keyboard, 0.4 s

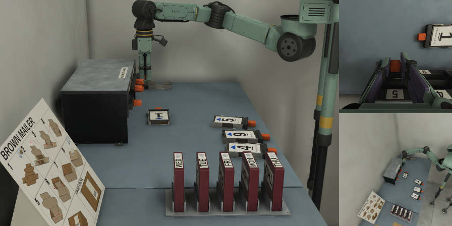R -93 426 1723, 0 100 0, 2 0 -100, 23. Base. Camera 549, 0 32 95, 100 0 0

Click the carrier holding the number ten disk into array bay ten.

> a3 r1 x11
